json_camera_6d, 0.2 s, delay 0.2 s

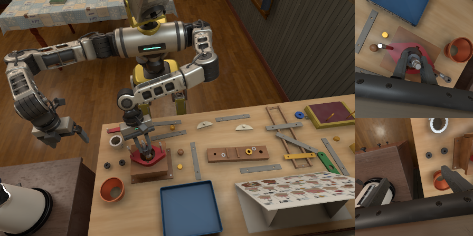R -395 89 698, 4 57 82, 99 -15 5, 110. L -124 113 724, 20 83 52, -93 33 -18, 26. Base. Camera 827, -4 -57 -82
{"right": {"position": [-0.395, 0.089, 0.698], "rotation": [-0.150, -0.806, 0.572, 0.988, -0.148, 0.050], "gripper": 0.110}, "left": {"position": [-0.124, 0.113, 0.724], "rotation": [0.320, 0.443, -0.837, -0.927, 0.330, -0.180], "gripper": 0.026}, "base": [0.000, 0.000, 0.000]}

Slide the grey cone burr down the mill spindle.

{"right": {"position": [-0.395, 0.089, 0.697], "rotation": [-0.150, -0.806, 0.572, 0.988, -0.148, 0.050], "gripper": 0.110}, "left": {"position": [-0.124, 0.118, 0.731], "rotation": [0.320, 0.443, -0.837, -0.927, 0.329, -0.181], "gripper": 0.000}, "base": [0.000, 0.000, 0.000]}
